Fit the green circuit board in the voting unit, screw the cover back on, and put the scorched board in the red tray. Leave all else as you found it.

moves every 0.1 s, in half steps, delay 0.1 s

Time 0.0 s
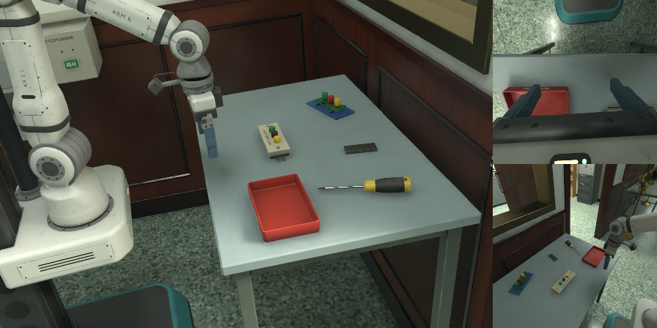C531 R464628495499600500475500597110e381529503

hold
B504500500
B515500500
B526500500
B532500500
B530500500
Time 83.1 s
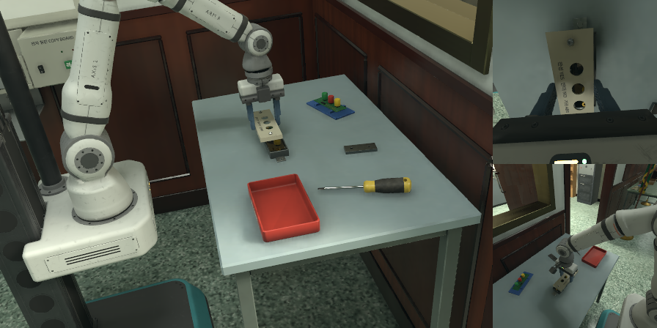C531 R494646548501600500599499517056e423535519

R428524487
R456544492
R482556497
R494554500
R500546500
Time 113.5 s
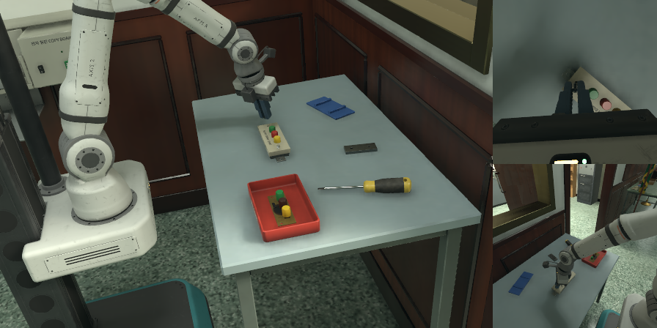C531 R497648566514597521581501442008e422535521

R502500502461500528500
R502500502461500528500
R502502502461500528500
R502502502461500528500
R500504504463500526500
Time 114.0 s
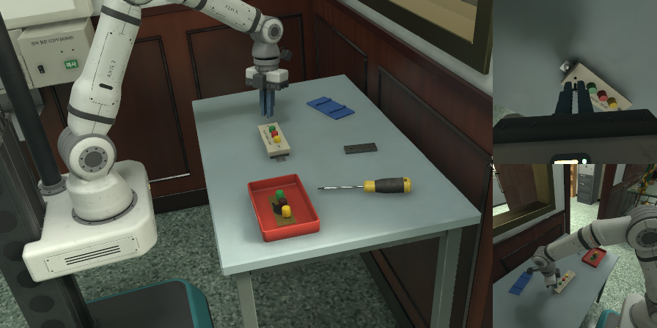C531 R498648566488598484581500441008e435543533

R500514502473500519500
R498522500486500511500
R498516498494500506500
hold
hold
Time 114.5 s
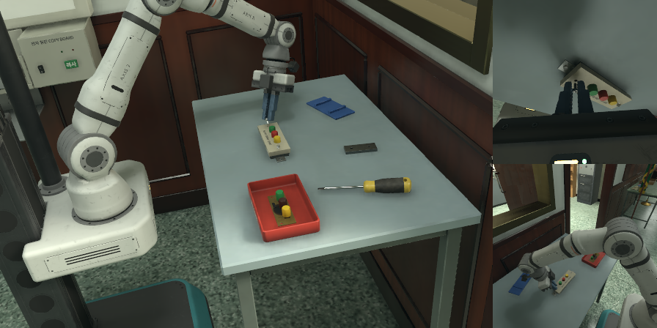C531 R498652567476591467581500441008e445552541

R500498500
hold
R500502500
R502504498
hold
hold
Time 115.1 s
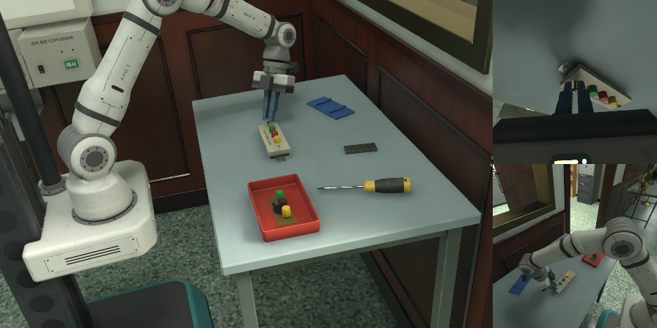C531 R498652566476591467581500441008e445552542

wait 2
R498504500
R498508500
R498510500
R500508498
R500500500
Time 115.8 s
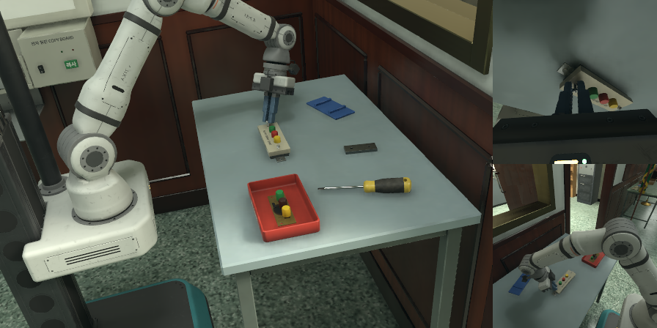C531 R498653566476591467581500441008e446553542

hold
hold
hold
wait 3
R498500498
R498502498
